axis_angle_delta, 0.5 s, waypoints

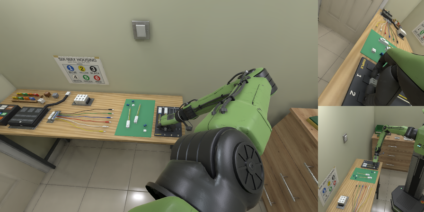R 306 -433 806, 8 3 -100, 89 45 9, 9, tips 17 29 106, 18 61 107, 7 45 63, -10 43 56. Head -55 48. Camera 92 -64 1492, 38 -55 -74, -82 -57 0

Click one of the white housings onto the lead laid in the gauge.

position: 0.0 1.1 0.3; rotation: 0.58 0.69 0.44 3.3; gripper: 0.9; thumb: 0.0 0.1 0.0; index: -0.1 0.3 0.1; middle: 0.0 -0.2 0.7; ring: 0.0 -0.2 0.5
